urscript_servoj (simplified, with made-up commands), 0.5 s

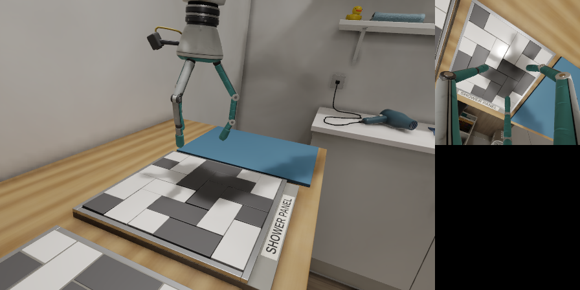R joints 98 45 -105 105 92 -80 152, 582 -209 131, 1 0 -100, -5 -100 0, 100, tips 0 -56 199, 48 28 200, -49 28 200. Torso joints 464. Base. Camera 373 253 303, 30 -88 -36, -93 -35 8
servoj([1.7103, 0.7912, -1.8275, 1.8382, 1.6116, -1.3900, 2.6497])
rq_move(110)
set_thumb([0.000, -0.056, 0.199])
set_index([0.048, 0.028, 0.200])
set_middle([-0.049, 0.028, 0.200])
set_torso([0.464])
set_base([0.000, 0.000, 0.0000])

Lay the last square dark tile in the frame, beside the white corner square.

servoj([1.7349, 0.8062, -1.8178, 1.9011, 1.6320, -1.4121, 2.6939])
rq_move(109)
set_thumb([0.000, -0.057, 0.199])
set_index([0.048, 0.029, 0.200])
set_middle([-0.049, 0.029, 0.200])
set_base([0.000, 0.000, -0.0002])
